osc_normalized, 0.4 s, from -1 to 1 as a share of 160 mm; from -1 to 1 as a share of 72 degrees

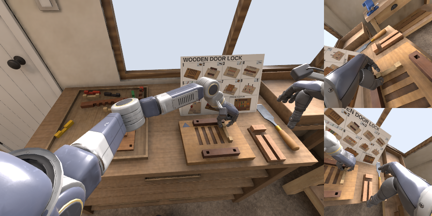R 530 -241 249, 0 0 -100, 100 0 0, 96, tips 15 -12 123, 21 106 124, 4 106 125, -13 107 122, -28 104 102. L 588 -111 52, -6 -6 -100, -43 90 -3, 10, tips 15 -29 124, 16 -65 125, 7 -44 72, -10 -40 62, -21 -39 58. Base. Head 20 45. Camera 111 26 571, 66 24 -71, 34 -94 0

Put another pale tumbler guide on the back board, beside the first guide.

[0.000, 0.000, 0.000, 0.000, 0.000, 0.000, -1.00, 0.000, 0.000, 0.000, 0.000, 0.000, 0.000, 0.000, 0.000, 0.000, 0.000, 0.000, 0.000, 0.000, 0.000, 0.000, -0.010, 0.114, 0.217, 0.003, -0.005, 0.035, 0.77, -0.001, 0.006, 0.000, 0.000, 0.000, 0.000, 0.000, 0.000, 0.006, 0.001, 0.002, 0.018, -0.003, 0.001, 0.007, 0.000, 0.000, 0.000, 0.000, 0.000]
